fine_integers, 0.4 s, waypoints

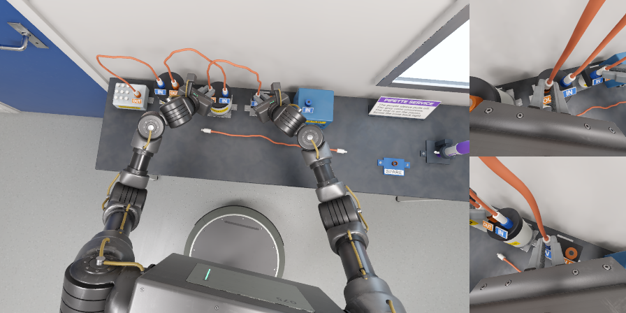R 652 55 158, 52 50 -69, 69 -72 0, 12. L 628 230 178, 67 -25 -70, -34 -94 1, 14. Base. Camera 258 53 1186, 16 4 -99, 22 -98 0
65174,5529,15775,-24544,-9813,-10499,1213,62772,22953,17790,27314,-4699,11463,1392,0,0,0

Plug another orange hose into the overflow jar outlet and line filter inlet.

65361,5402,12821,-24904,-9874,-9826,28,63026,23004,14969,27546,-4779,10664,41,5,0,-7
